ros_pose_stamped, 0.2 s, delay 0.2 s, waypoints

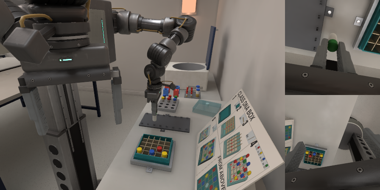R 381 -399 1240, 0 0 -100, -84 -55 0, 110. L 350 125 978, 0 0 -100, 8 -100 0, 19. Base. Camera 567 -594 1391, -33 86 -39, 94 35 -3
right_pose: {position: {x: 0.3810, y: -0.3993, z: 1.2404}, orientation: {x: -0.880, y: 0.475, z: -0.002, w: 0.001}}
right_gripper: {position: 0.1100}
left_pose: {position: {x: 0.3503, y: 0.1246, z: 0.9776}, orientation: {x: -0.999, y: -0.042, z: 0.001, w: 0.001}}
left_gripper: {position: 0.0188}
base: {forward: 0.0000, left: 0.0000, turn_left: 0.000}

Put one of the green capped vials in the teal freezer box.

right_pose: {position: {x: 0.3804, y: -0.3996, z: 1.2406}, orientation: {x: -0.881, y: 0.474, z: -0.001, w: 0.002}}
left_pose: {position: {x: 0.3642, y: 0.0017, z: 0.9776}, orientation: {x: -0.999, y: -0.042, z: 0.000, w: 0.000}}
left_gripper: {position: 0.0129}
base: {forward: 0.0007, left: 0.0000, turn_left: 0.000}
